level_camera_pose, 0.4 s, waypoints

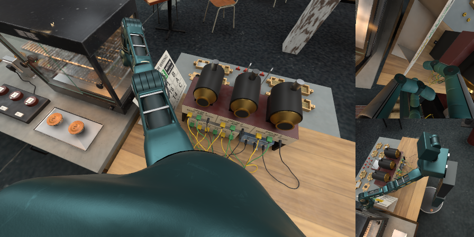R -176 545 549, 23 97 -9, 90 -25 -35, 43, tips 0 30 106, 26 15 152, -25 15 152. Base. Head 19 60. Camera 852, 0 87 49, 100 0 0
R456636387523597491590475465043t500500500i500500500m500500500 B500500500 E500500

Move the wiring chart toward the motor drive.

Rt500500499 B582500500
